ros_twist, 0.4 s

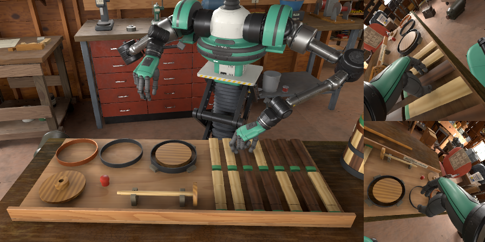R 482 -147 1001, 0 0 -100, 100 0 0, 32, tips 15 24 125, 24 70 125, 6 70 125, -10 40 66, -21 39 60. L 382 197 792, 0 0 -100, -41 91 0, 40, tips 15 -19 124, 24 -74 125, 6 -74 125, -10 -40 66, -21 -39 60. Base. Camera 1251 368 1440, -76 -39 -52, -45 90 -1

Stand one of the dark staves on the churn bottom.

right_twist: {linear: {x: 0.000, y: 0.001, z: 0.000}, angular: {x: 0.00, y: 0.00, z: 0.01}}
right_gripper: {position: 0.032}
right_thumb: {thumb_x: 0.000, thumb_y: 0.000, thumb_z: 0.000}
right_index: {index_x: 0.000, index_y: 0.000, index_z: 0.000}
right_middle: {middle_x: 0.000, middle_y: 0.000, middle_z: 0.000}
right_ring: {ring_x: 0.000, ring_y: 0.000, ring_z: 0.000}
right_little: {little_x: 0.000, little_y: 0.000, little_z: 0.000}
left_twist: {linear: {x: -0.001, y: 0.000, z: -0.008}, angular: {x: 0.00, y: 0.00, z: 0.00}}
left_gripper: {position: 0.039}
left_thumb: {thumb_x: 0.000, thumb_y: -0.005, thumb_z: 0.000}
left_index: {index_x: 0.000, index_y: 0.003, index_z: 0.000}
left_middle: {middle_x: 0.001, middle_y: 0.000, middle_z: 0.001}
left_ring: {ring_x: 0.000, ring_y: 0.000, ring_z: 0.000}
left_little: {little_x: 0.000, little_y: 0.000, little_z: 0.000}
cmd_vel: {linear: {x: 0.000, y: 0.000}, angular: {z: 0.000}}
